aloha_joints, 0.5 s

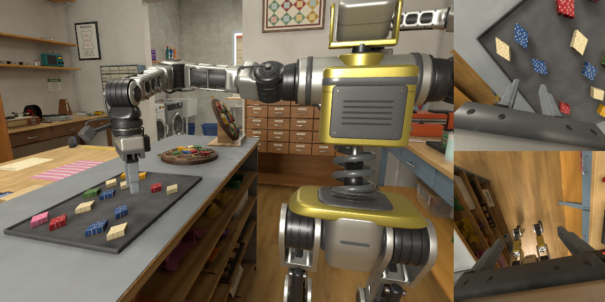R joints 128 29 -101 98 -56 94 -113, 394 -89 295, 0 0 -100, 0 -100 0, 110. L joints 133 81 56 105 86 81 -53, -220 497 84, 0 0 -100, 71 70 0, 41. Torso joints 418. Base. Camera -755 106 313, 93 28 -24, 29 -96 -1
[2.319, 1.422, 0.975, 1.835, 1.506, 1.407, -0.932, 0.37, 2.231, 0.498, -1.763, 1.705, -0.984, 1.632, -1.971, 1.00, 0.418, 0.000, 0.000, 0.000]

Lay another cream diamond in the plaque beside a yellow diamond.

[2.245, 1.778, 0.899, 1.582, 1.704, 1.581, -0.828, 0.37, 2.230, 0.497, -1.764, 1.705, -0.985, 1.632, -1.971, 1.00, 0.418, 0.000, 0.000, 0.000]
